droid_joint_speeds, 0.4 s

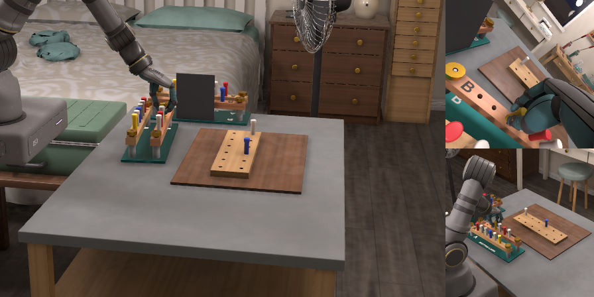R joints 6 31 52 123 -92 44 112, 416 235 91, 0 0 -100, 100 -1 0, 6, tips 13 30 105, 18 48 105, 3 49 104. Torso joints 515. Base. Camera 834 -1588 662, -13 93 -34, 99 15 2

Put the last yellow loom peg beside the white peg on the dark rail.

[0.00, -0.01, 0.01, 0.00, 0.03, 0.00, -0.02, 0.64, 0.000, -0.028, 0.000, 0.001, 0.034, -0.001, 0.000, 0.030, 0.000, 0.000, 0.000, 0.000, 0.000]
